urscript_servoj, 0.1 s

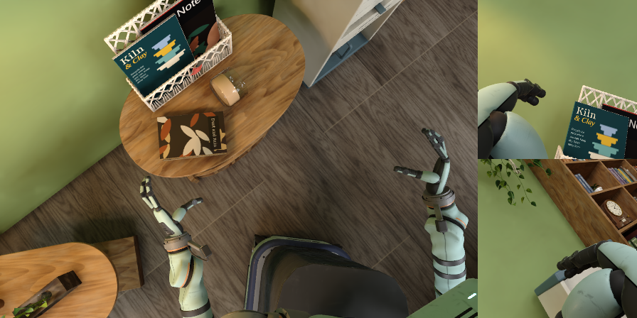R joints 12 16 -11 129 44 -12 53, 505 -93 280, 43 90 9, 82 -43 38, 81, tips 13 -10 103, 18 89 104, 3 90 105. L joints -24 4 28 137 1 -3 87, 372 430 215, 96 -17 -20, -25 -86 -45, 81, tips 12 30 90, 18 -108 91, 3 -109 92. Torso joints 95. Camera 351 281 1047, 12 1 -99, 11 -99 0
servoj([0.2163, 0.2753, -0.1988, 2.2459, 0.7724, -0.2069, 0.9188]) # right
rq_move(0) # right
set_thumb([0.013, -0.010, 0.103]) # right
set_index([0.018, 0.089, 0.104]) # right
set_middle([0.003, 0.090, 0.105]) # right
servoj([-0.4272, 0.0646, 0.4823, 2.3951, 0.0099, -0.0511, 1.5167]) # left
rq_move(0) # left
set_thumb([0.012, 0.030, 0.090]) # left
set_index([0.018, -0.108, 0.091]) # left
set_middle([0.003, -0.109, 0.092]) # left
set_torso([0.095])

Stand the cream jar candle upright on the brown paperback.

servoj([0.2163, 0.2765, -0.1991, 2.2459, 0.7728, -0.2056, 0.9186]) # right
servoj([-0.2852, 0.0589, 0.4130, 2.4016, -0.0556, -0.2720, 1.4368]) # left
set_thumb([0.013, 0.030, 0.090]) # left
set_index([0.018, -0.109, 0.091]) # left
set_middle([0.003, -0.109, 0.093]) # left
